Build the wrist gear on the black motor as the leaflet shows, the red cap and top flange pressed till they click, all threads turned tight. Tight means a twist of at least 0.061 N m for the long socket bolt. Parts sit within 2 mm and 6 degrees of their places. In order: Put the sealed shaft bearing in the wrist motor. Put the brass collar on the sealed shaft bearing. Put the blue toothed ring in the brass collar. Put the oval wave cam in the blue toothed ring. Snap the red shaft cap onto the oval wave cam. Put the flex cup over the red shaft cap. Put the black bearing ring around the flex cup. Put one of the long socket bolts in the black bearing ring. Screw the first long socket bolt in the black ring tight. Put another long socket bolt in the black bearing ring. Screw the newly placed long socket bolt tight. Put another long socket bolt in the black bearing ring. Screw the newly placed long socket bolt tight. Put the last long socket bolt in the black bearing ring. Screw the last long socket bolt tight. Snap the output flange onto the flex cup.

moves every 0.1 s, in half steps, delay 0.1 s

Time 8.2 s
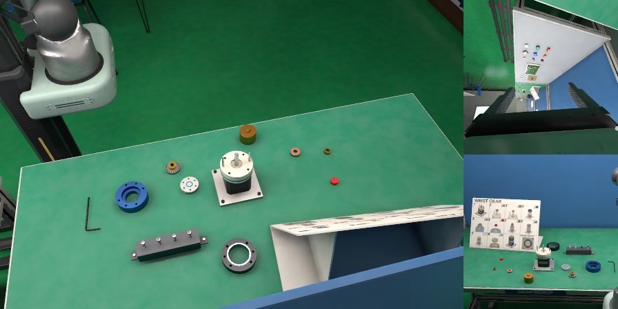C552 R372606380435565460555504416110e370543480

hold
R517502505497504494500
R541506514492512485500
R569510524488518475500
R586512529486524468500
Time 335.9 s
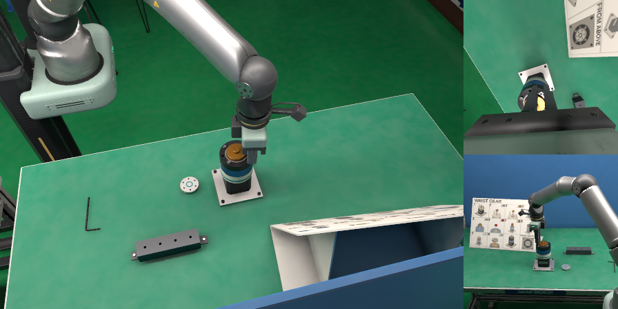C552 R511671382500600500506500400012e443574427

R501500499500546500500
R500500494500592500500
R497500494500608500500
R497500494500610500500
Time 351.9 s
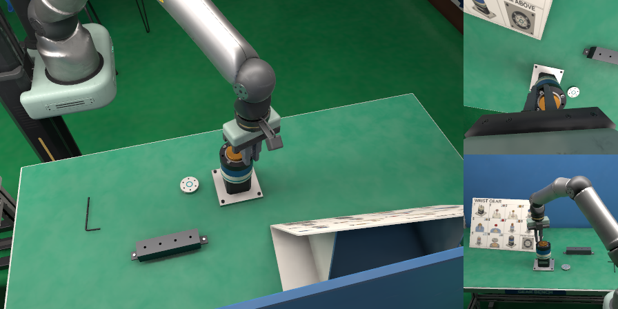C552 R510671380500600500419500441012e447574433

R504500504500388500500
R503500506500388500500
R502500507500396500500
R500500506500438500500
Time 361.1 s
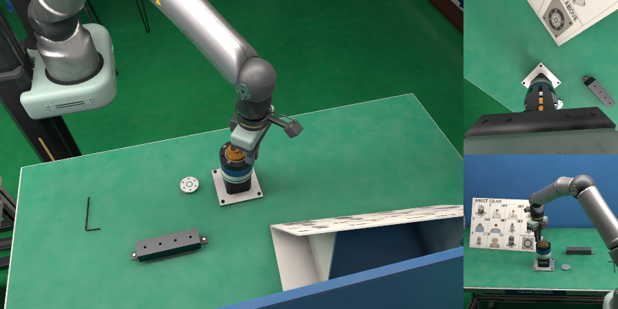C552 R511671380500600500445500416007e445574429

R494500497501604501500
R496500499501564501500
R499500501499514501510
R503500503499456501505
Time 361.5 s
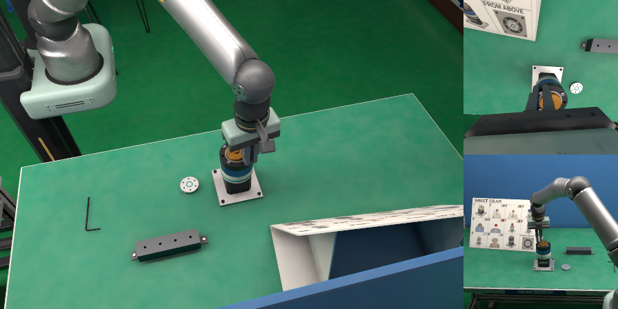C552 R510671380500600500407500463007e448574433

R504500504500408500500
R503500503500392500500
R503500506500390500500
R504500507500388500500
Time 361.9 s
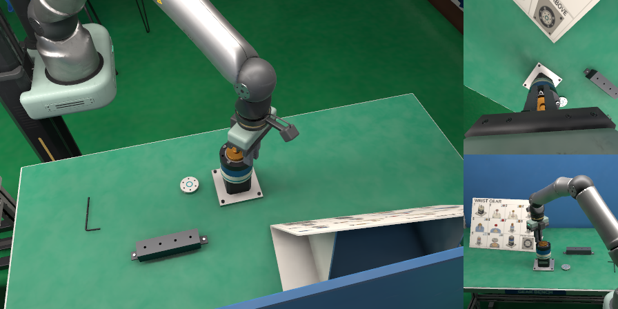C552 R510671381500600500451500413012e446574431

R502500504500396500500
R500500503500436500500
R500500503500486500488
R500500497500546500500
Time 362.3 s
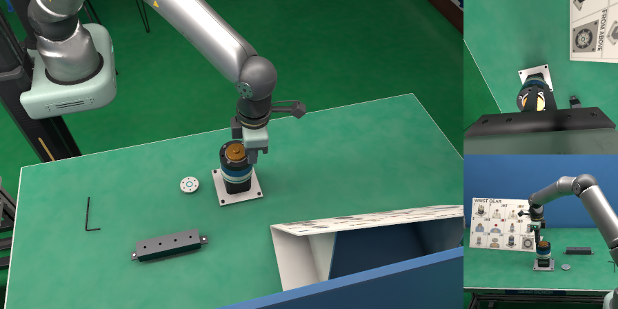C552 R511671382500600500509500400012e443574427

R500500494500592500500
R497500494500608500500
R497500494500610500500e513502515
R496500496500612500500
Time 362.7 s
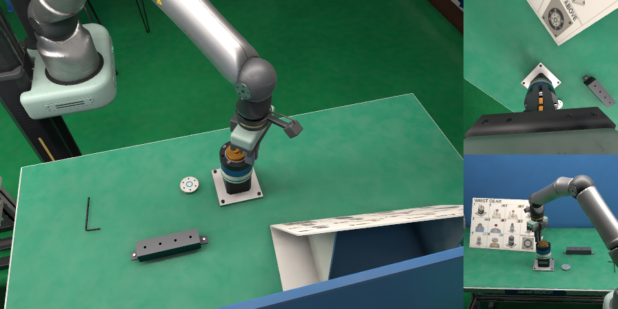C552 R510671380500600500436500423007e446574431

R494498497500604500500
R496498499500562500500
R500498500500520500500
R500498500
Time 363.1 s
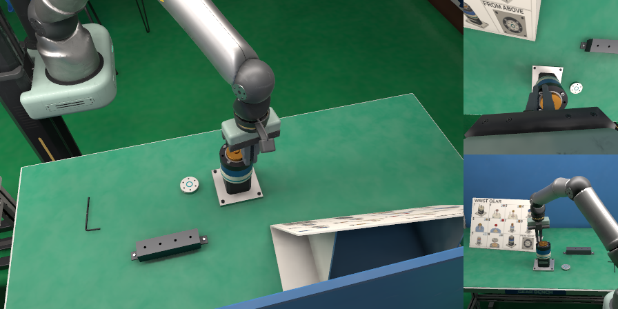C552 R510671380500600500407500463007e448574433

R500498500500500500500
R501498501500492500510
R503498503500452500505
R503500503500410500500
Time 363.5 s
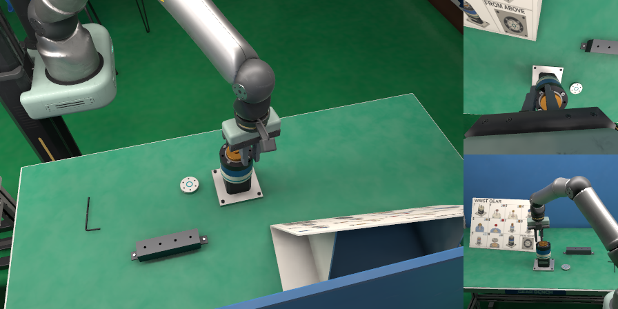C552 R510671380500600500410500456015e448574433

R503502503500392500500
R504500507500390500500
R503500508500390500500
R500500506500396500500
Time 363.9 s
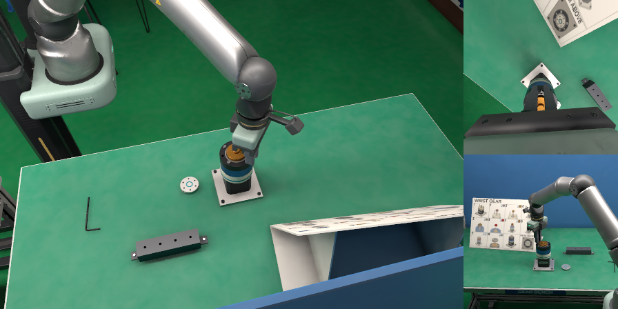C552 R511671381500600500471500404012e444574429

R500500503500436500500
R501500501500488500488
R500500497500546500500
R500500494500590500500
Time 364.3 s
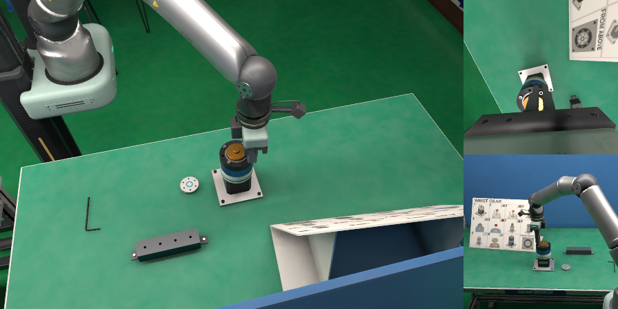C552 R511671381500600500502500400007e442573426

R497500494500608500500
R497500494500612500500
R496500496500612500500
R494500497500604500500
